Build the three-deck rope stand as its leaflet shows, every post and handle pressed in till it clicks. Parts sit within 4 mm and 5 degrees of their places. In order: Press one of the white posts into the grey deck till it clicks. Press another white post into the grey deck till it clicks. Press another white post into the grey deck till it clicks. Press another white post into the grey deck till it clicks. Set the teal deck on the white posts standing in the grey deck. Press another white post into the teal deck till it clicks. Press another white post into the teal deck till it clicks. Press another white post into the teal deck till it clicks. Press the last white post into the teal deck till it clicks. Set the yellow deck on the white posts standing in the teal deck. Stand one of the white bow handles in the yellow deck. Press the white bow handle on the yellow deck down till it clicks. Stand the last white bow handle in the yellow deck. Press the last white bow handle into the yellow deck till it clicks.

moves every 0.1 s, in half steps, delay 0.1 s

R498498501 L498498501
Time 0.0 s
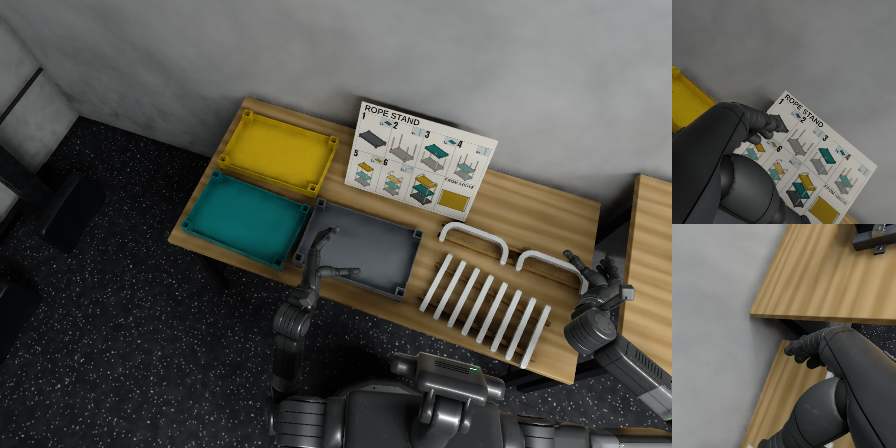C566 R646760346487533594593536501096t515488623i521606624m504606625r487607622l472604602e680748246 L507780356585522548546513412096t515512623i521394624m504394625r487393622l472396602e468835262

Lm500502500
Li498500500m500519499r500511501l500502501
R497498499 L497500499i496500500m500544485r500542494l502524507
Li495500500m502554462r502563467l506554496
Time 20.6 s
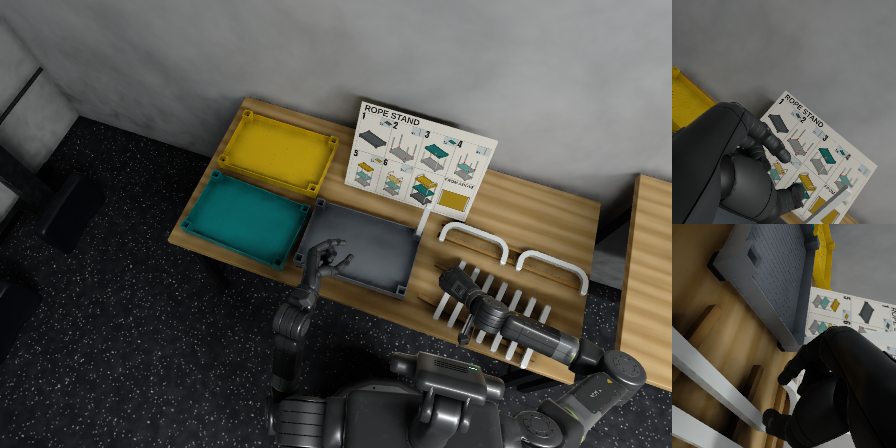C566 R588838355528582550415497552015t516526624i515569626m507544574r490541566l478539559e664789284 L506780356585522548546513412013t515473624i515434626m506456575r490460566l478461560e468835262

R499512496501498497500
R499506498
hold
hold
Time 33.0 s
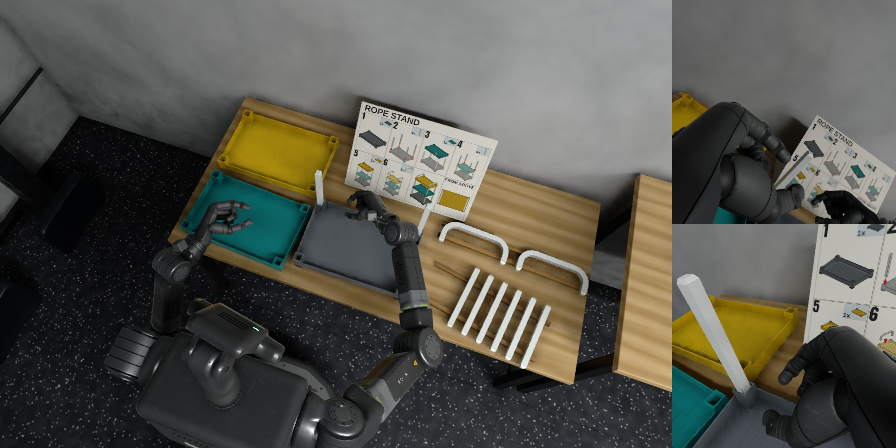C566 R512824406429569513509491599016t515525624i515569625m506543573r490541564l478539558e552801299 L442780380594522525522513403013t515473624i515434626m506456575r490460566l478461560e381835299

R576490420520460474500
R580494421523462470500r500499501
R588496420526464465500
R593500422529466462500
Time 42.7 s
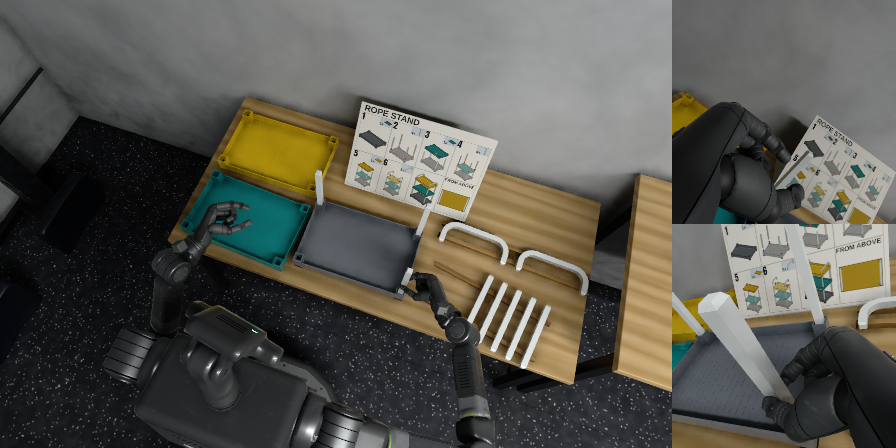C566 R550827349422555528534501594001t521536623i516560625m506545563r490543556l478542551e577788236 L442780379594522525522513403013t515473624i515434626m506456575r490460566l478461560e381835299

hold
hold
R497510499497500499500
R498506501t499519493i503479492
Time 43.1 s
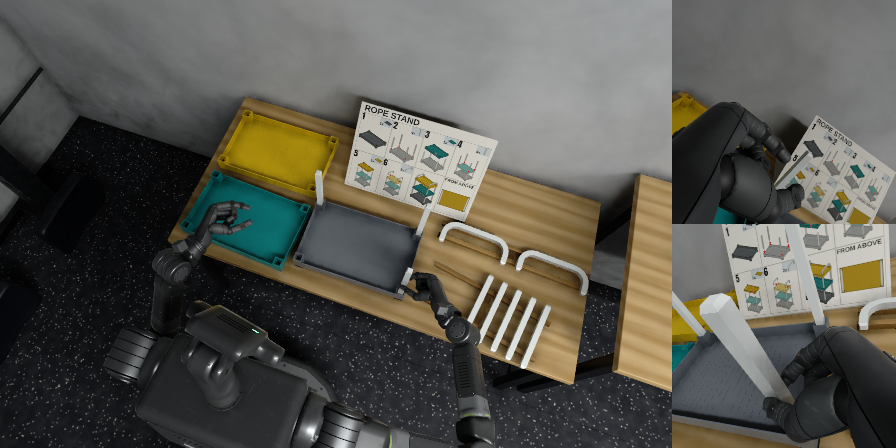C566 R550827349421555528534501594001t520536623i516560625m506545563r490543556l479542551e577788236 L442780379594522525522513403013t515473624i515434626m506456575r490460566l478461560e381835299

R497500503499500498500t500499500i500499500
R497498503500500500500i500501500
R499498503t500499500i500502500
Rt500500499i500502500
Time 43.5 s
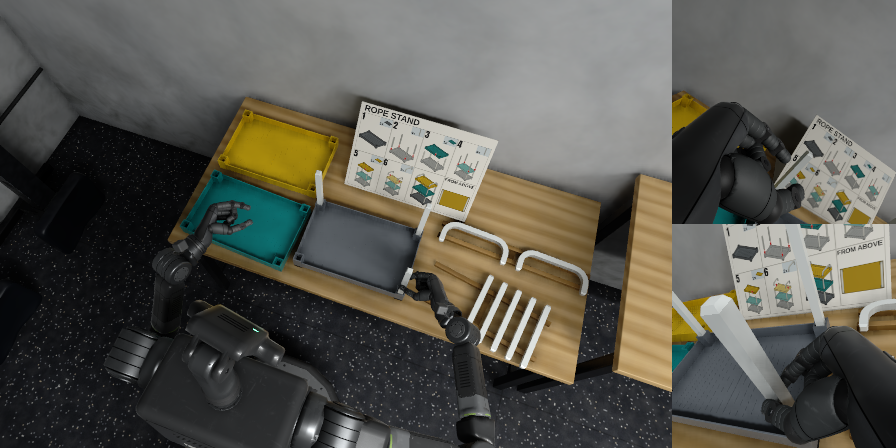C566 R550826349422555528534500594005t520533624i516562625m506545563r490543556l478542551e577788236 L442780379594522525522513403013t515473624i515434626m506456575r490460566l478461560e381835299

Rt500499500i500503500
R508498499t498493500i500505500m500499504r500499504l500499503
R523498494t496492501
R540496488t495494501m500498505r500497504l500498506
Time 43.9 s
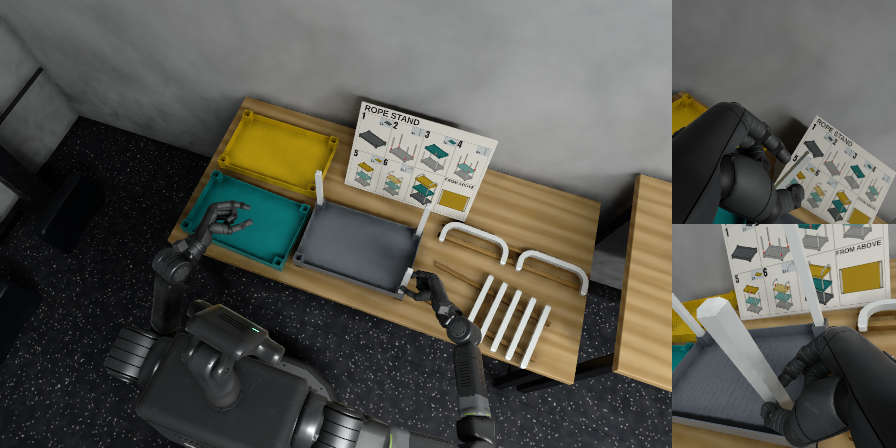C566 R552826349422555528534501594011t519529624i516566625m506544565r490542558l478541552e577788236 L442780379594522525522513403013t515473624i515434626m506456575r490460566l478461560e381835299

R553494483501500497500m500500506r500499505e504486488
R559496487503506484500t499500500m500500505r500499505l500500503e508476487
R559506498506514464500t500501500m500501504r500500504l501500502e510468486
R552514509514518449500t500501500e509468488
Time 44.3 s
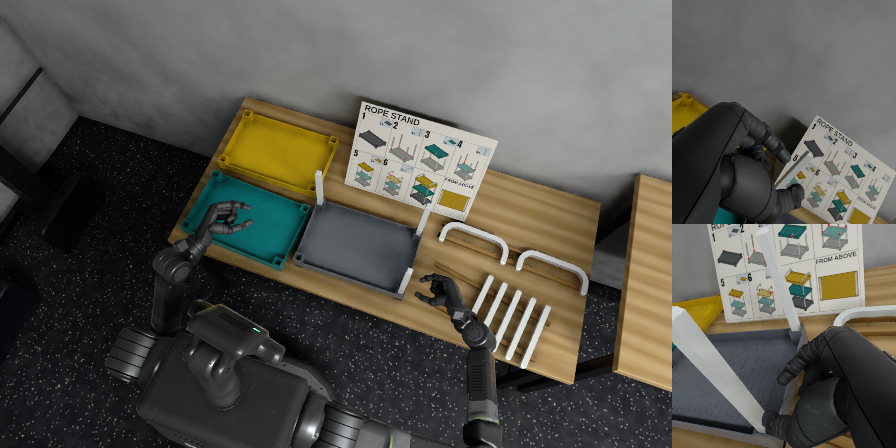C566 R563827347427560531537497593016t515525624i516568625m507543572r490540564l478540557e578786234 L442780379594522525522513403013t515473624i515434626m506456575r490460566l478461560e381835299

R548522515519516440500m500500502l500500501
R542524517522514441500i499501500r500500501l500500501
R538520516521510446500
R531516515521506452500
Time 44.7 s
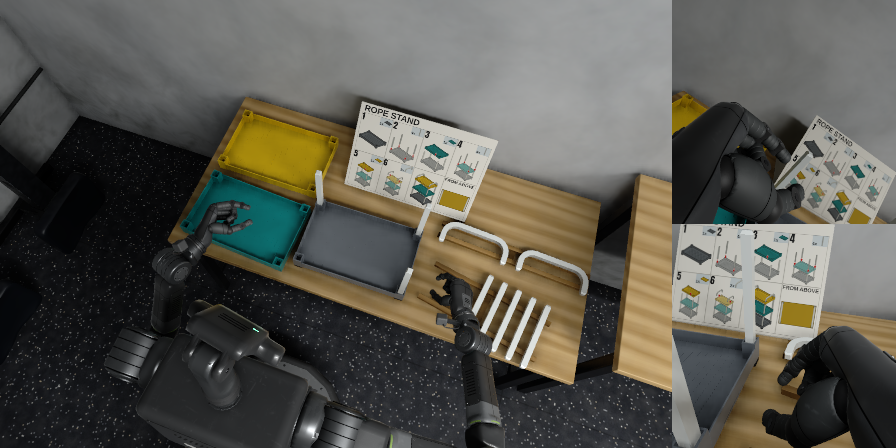C566 R575832351459578547540469586015t515525624i515568625m507543574r490540566l479539559e579781233 L442780379594522525522513403013t515473624i515434626m506456575r490460566l478461560e381835299

R526512512521502458500e491526499
R527512510521498458500e489532500
R535512509524496453500e496514508
R540508511524492449500e505498520
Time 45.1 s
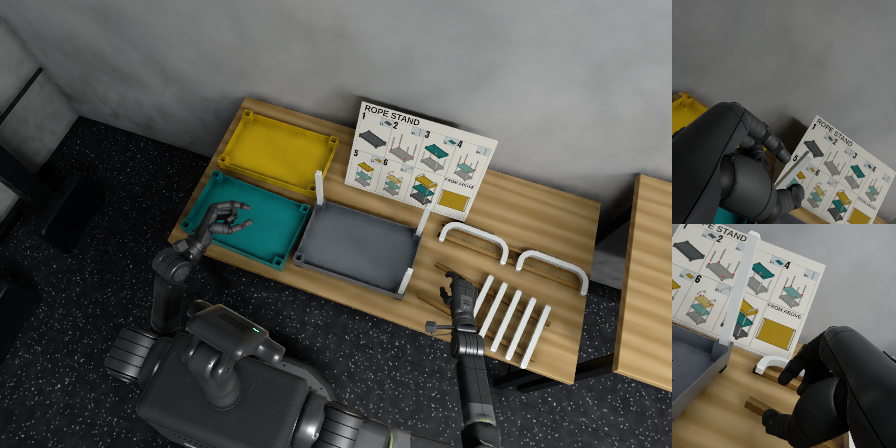C566 R582835353484579559527446580015t515525624i515569625m507543574r490540566l479539559e579783233 L442780379594522525522513403013t515473624i515434626m506456575r490460566l478461560e381835299

R543502508524488447500
R542498506522482448500
R541492502518476449500
R538488499512472451500
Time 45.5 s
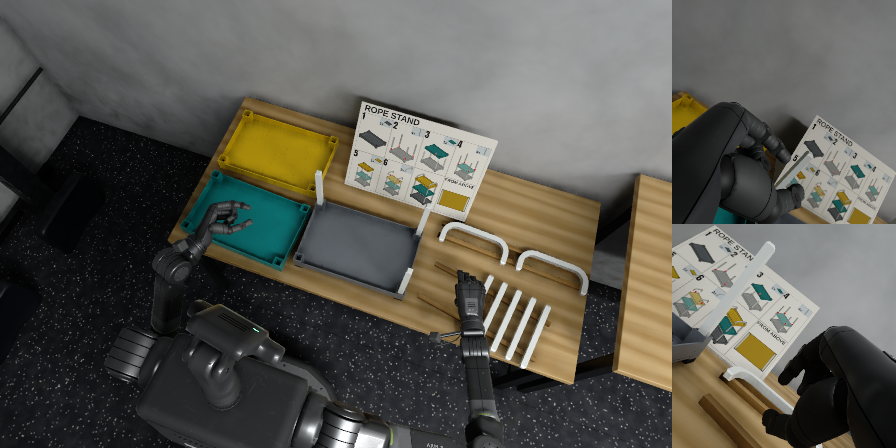C566 R591835356505570571495429570015t515525624i515569625m507543574r490540566l479539559e580782237 L442780379594522525522513403013t515473624i515434626m506456575r490460566l478461560e381835299

R537486496506470451500
R535488492500468451500
R533492486495466451500
R527496482487466452500
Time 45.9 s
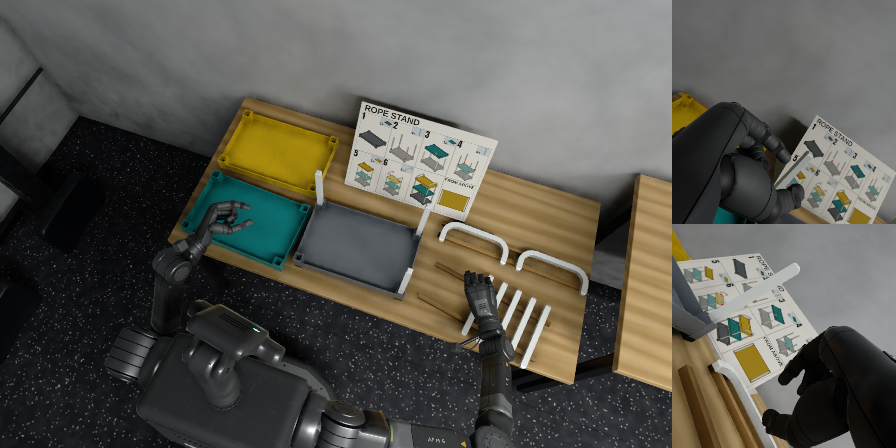C566 R600833355512564576456435562015t515525624i515569625m507543574r490540566l479539559e581779242 L442780379594522525522513403013t515473624i515434626m506456575r490460566l478461560e381835299

R522500477481470454500
R518500474476472456500
R514504474473474459500
R512508474470478462500
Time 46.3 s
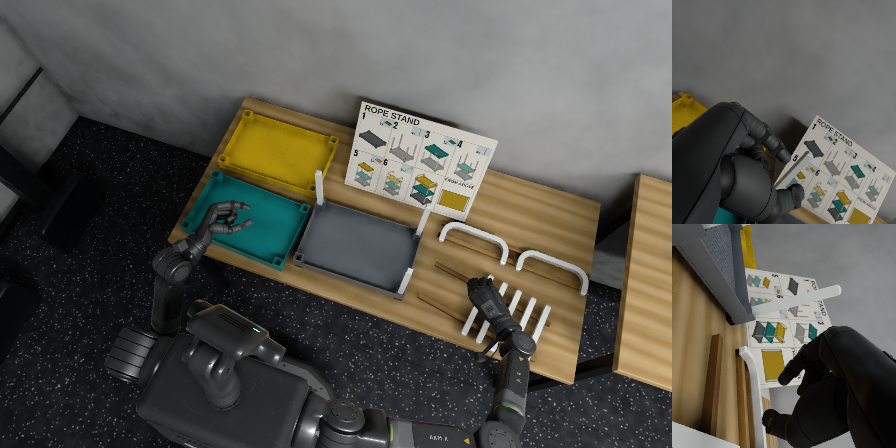C566 R605834350518569570426463556015t515525624i515569625m507543574r490540566l479539559e583774244 L442780379594522525522513403013t515473624i515434626m506456575r490460566l478461560e381835299

R508516476466480465500
R509520478468484469500
R507524483475490477500
R505524490484494484500
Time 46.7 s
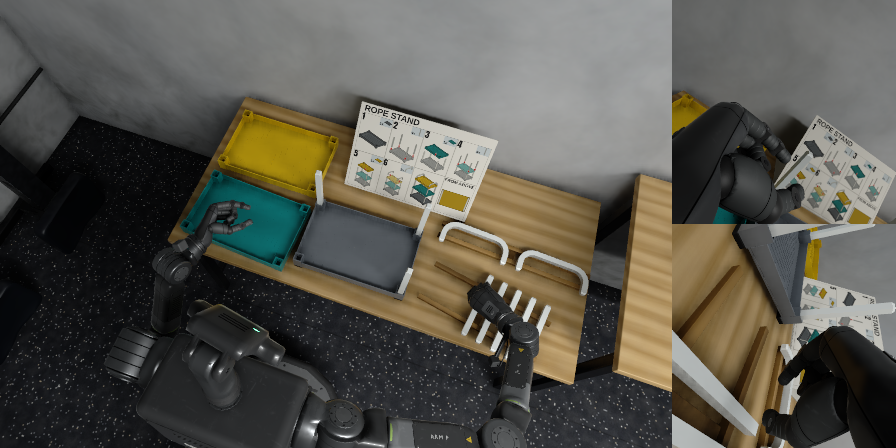C566 R607838345527578556414493551015t515525624i515569625m507543574r490540566l479539559e584769245 L442780379594522525522513403013t515473624i515434626m506456575r490460566l478461560e381835299

R501520496491496493500
R499512498
hold
hold
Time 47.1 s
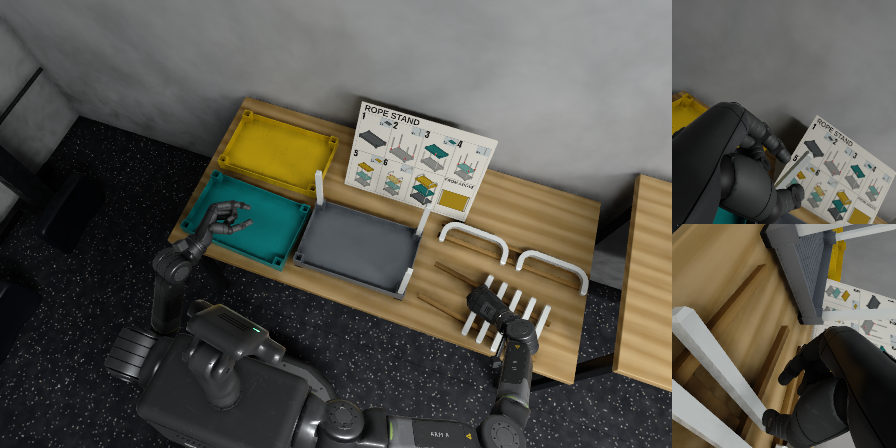C566 R608842343530580552413500549015t515525624i515569625m507543574r490540566l479539559e584770247 L442780379594522525522513403013t515473624i515434626m506456575r490460566l478461560e381835299

R497496499
hold
R497500499
R497512499
R497526499
R497540499
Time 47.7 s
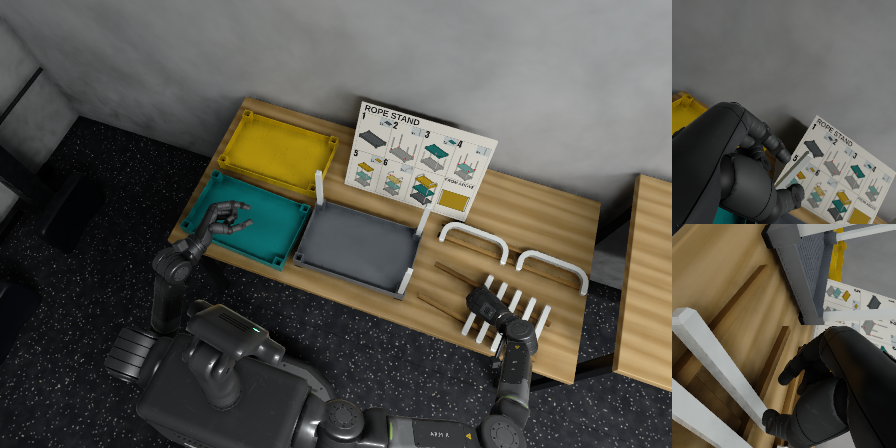C566 R608843343529580552413500549015t515525624i515569625m507543574r490540566l479539559e584770247 L442780379594522525522513403013t515473624i515434626m506456575r490460566l478461560e381835299

R497546499t499503500i500497500
R498538501t499505500i500495500
R500524500t500505500
Rt500505500i500495500
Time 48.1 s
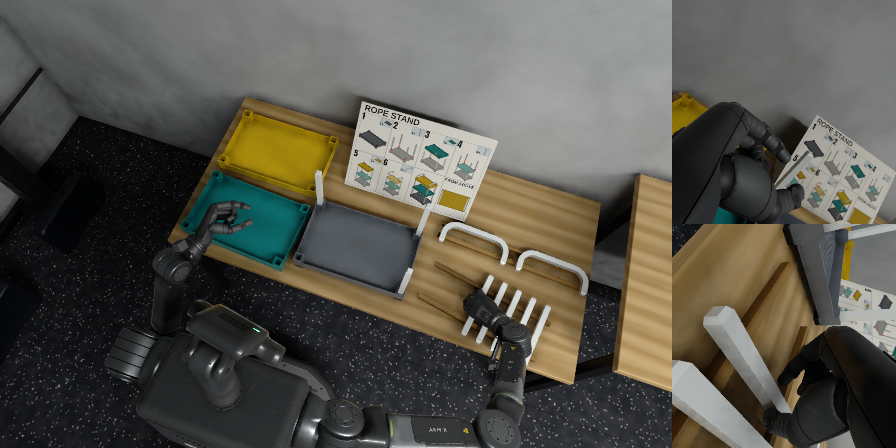C566 R608852343529580552413500549012t515528624i515566625m507543574r490540566l479539559e583775250 L442780379594522525522513403013t515473624i515434626m506456575r490460566l478461560e381835299

Rt500504500i500495500
R497496499t500505500i501495500
Rt500505500i501494500
Rt501504499i501496499
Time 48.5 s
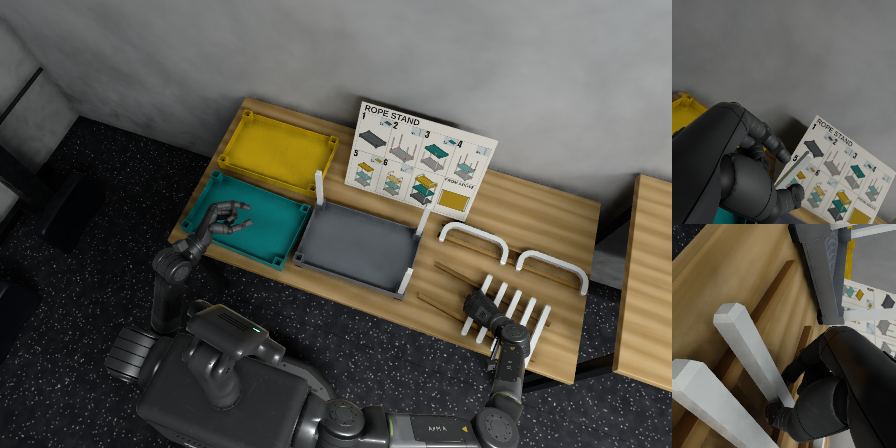C566 R608853343529580553413500549005t515533625i515561626m507543574r490540566l479539559e583776250 L442780379594522525522513403013t515473624i515434626m506456575r490460566l478461560e381835299

R499496498t501508497i501492497m500500498r500500498l500500498
R499482498t501511495i502488495m500500497r500500497
R498466501t501511496i502489496m500500497l501500497
R496446501t501512496i502489496m500500497r500500497
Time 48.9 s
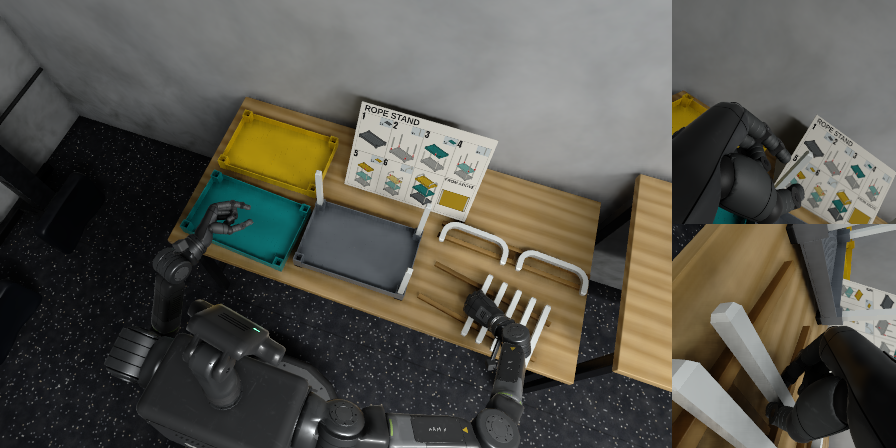C566 R608851343530580552413500549003t515533624i516559625m507543572r490540564l478539557e583775250 L442780379594522525522513403013t515473624i515434626m506456575r490460566l478461560e381835299

R489430504500500506500m500500497r500500497l501501498
R469406513499502526500t501512497m500500497r500500497l500500498
R444386526498504547500
R430376535497504558500m500500497r500500497l500500498
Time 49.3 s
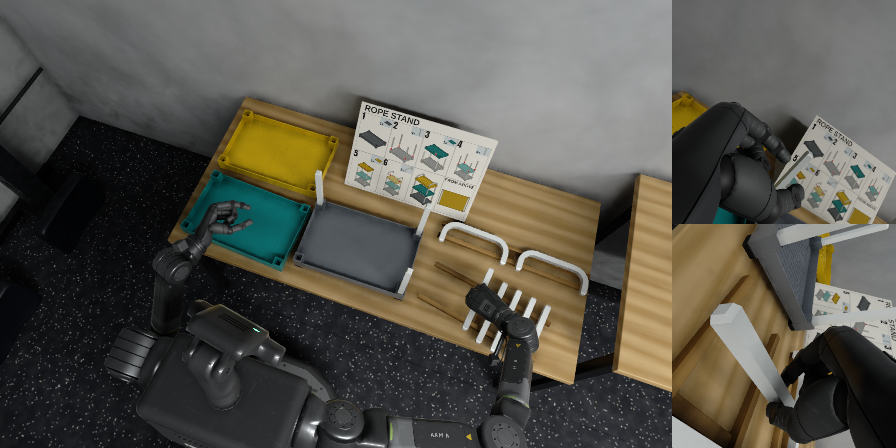C566 R603836345521583552414490550003t515534624i516560625m507544568r491540561l479540555e584769247 L442780379594522525522513403013t515473624i515434626m506456575r490460566l478461560e381835299

R424378537497504563500
R422386536497504565500m500500497r500501498l500501498
R419392535499504564500
R417402534499508562500m500501498r499501499l500501499
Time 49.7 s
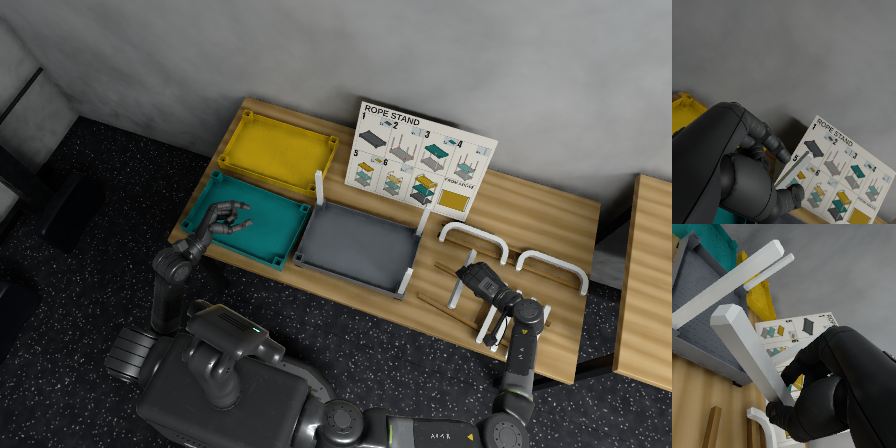C566 R587812352484585550428456553003t515534624i516560625m507544565r491540558l479540552e585766249 L442780379594522525522513403013t515473624i515434626m506456575r490460566l478461560e381835299

R411410536498510560500e501492502
R404422534499514558500
R396430535499516556500m500501499r500501499l500501499
R387444534499518556500
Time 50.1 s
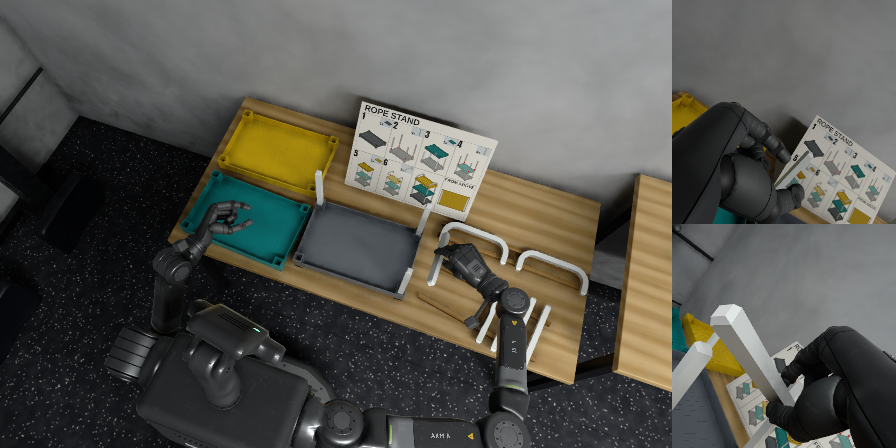C566 R567794360455572552457431558003t515534624i516560625m507545563r490541557l478541552e585765249 L442780379594522525522513403013t515473624i515434626m506456575r490460566l478461560e381835299

R380454532498520554500
R375466530495520553500r500501499
R371468526493518553500
R371472520486510551500
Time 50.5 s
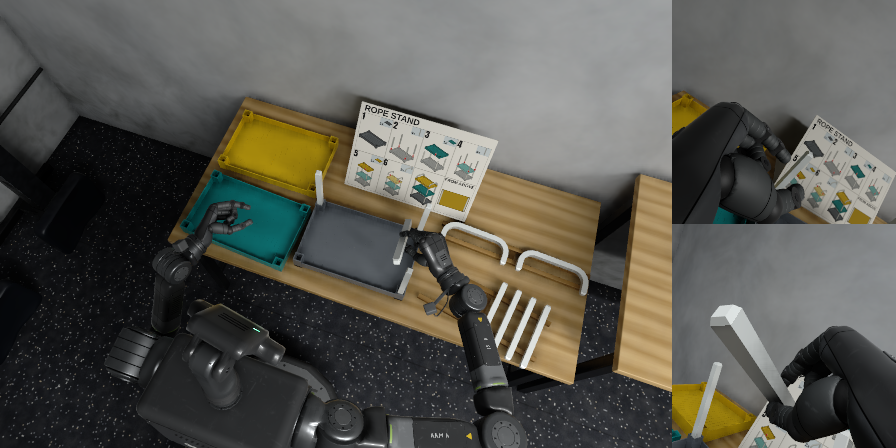C566 R541785367438553557494423564004t515534624i516560625m507546563r490542556l478542551e585769249 L442780379594522525522513403013t515473624i515434626m506456575r490460566l478461560e381835299

R377478512479504548500
R381492506470498540500
R387512504463496532500
R388534508457496522500
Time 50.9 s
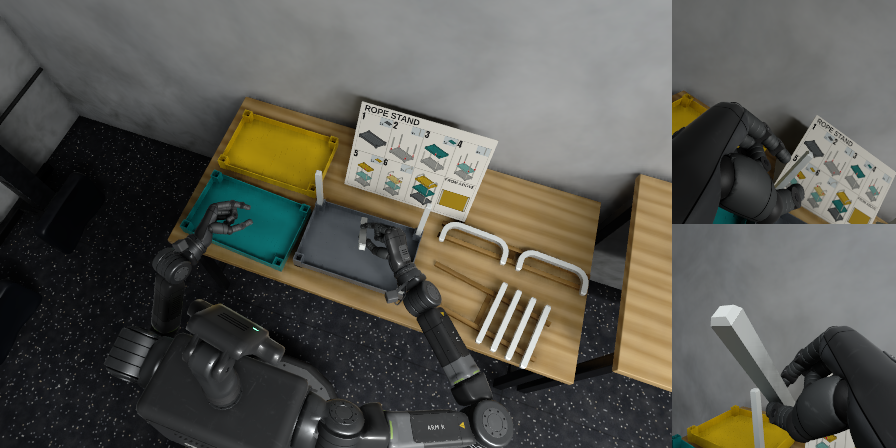C566 R516782369424540551518438576004t515534624i516560625m507546563r490542556l478542551e582780256 L442780379594522525522513403013t515473624i515434626m506456575r490460566l478461560e381835299

R388554512452498515500t502512497i501489497
R385568515448502510500
R385578517447506506500
R392584517450512503500
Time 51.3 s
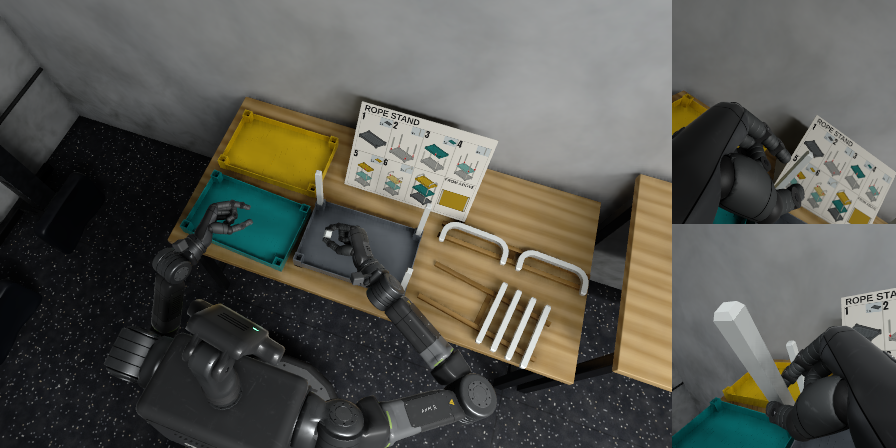C566 R493794372419546536523470592004t515534624i515560626m507545563r490542556l478542551e577787270 L442780379594522525522513403013t515473624i515434626m506456575r490460566l478461560e381835299

R402584516456516501500
R425576510466514501500
R450562507477510500500e452538532
R473542503487506498500e474520516
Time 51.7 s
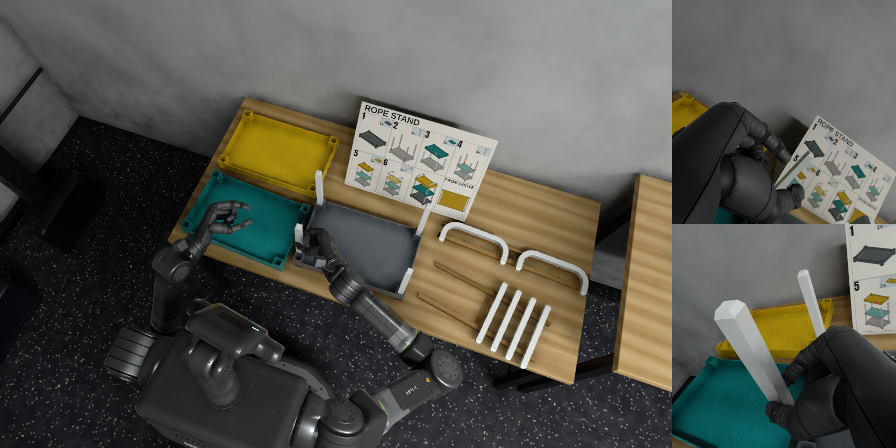C566 R474811375421554528532497595003t515534625i515560626m507545563r490542556l478542551e563802284 L442780380594522525522513403013t515473624i515434626m506456575r490460566l478461560e381835299

R487524500e487512507
R497510499e496506499
R499502498500502500500e500502500
Re500498500
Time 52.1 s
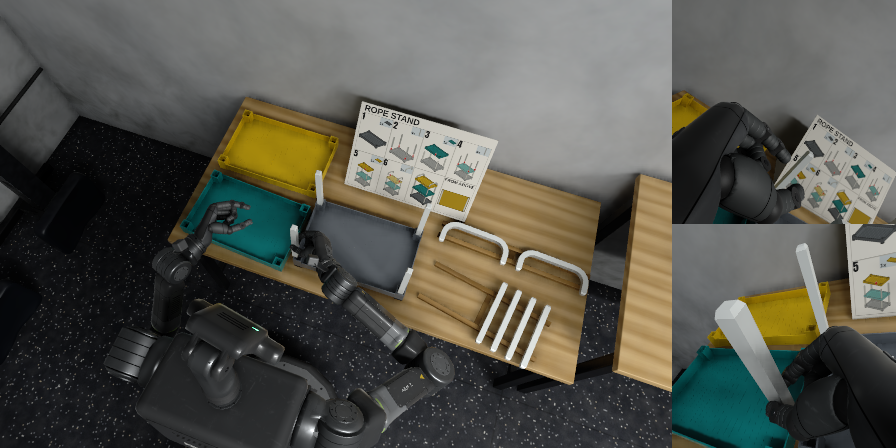C566 R472816375421555528533501594003t515534625i515560626m507545563r490542556l478542551e559805286 L442780380594522525522513403013t515473624i515434626m506456575r490460566l478461560e381835299

hold
hold
hold
hold
R503498497
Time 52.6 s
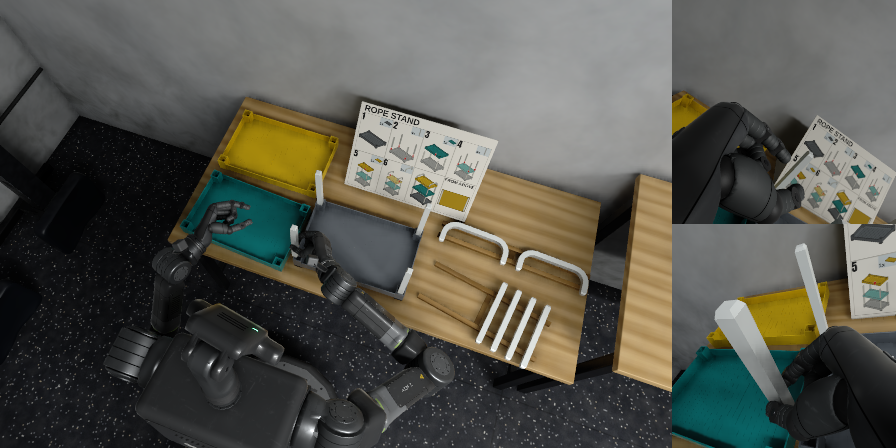C566 R472816375422555528534501594003t515534625i515560626m507545563r490542556l478542551e559805286 L442780380594522525522513403013t515473624i515434626m506456575r490460566l478461560e381835299

hold
hold
hold
R499500498501498496500
R499506498502496493500
